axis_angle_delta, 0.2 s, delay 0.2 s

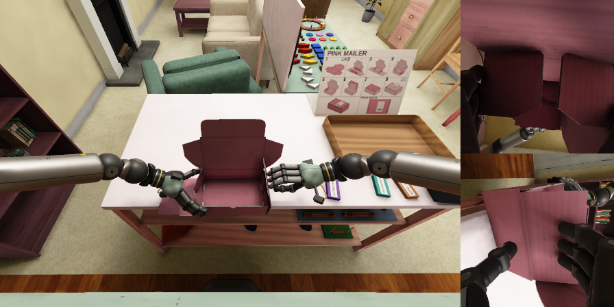R 459 -151 901, -1 90 -44, 0 44 90, 49, tips 0 -34 145, 23 33 146, 0 32 146, -23 33 146. L 454 94 847, -4 -85 -53, 100 -4 -3, 126, tips 0 94 133, 23 -69 147, 0 -72 147, -23 -70 146. Base. Head 0 52. Camera 129 -1 1484, 62 0 -79, 0 -100 0

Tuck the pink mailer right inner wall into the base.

right position: 0.0 2.6 -0.8; rotation: -1.00 0.01 -0.01 10.3; gripper: 5.0; thumb: 0.0 0.0 0.0; index: 0.0 0.0 0.1; middle: 0.0 0.0 0.0; ring: 0.0 0.0 0.0
left position: 0.0 0.0 -0.2; rotation: 0.56 -0.82 -0.12 0.4; thumb: 0.0 -2.2 1.2; index: 0.0 3.7 0.4; middle: 0.0 0.3 0.1; ring: 0.0 1.0 0.3
base: 0.0 0.0 0.0
head: -0.1 0.0
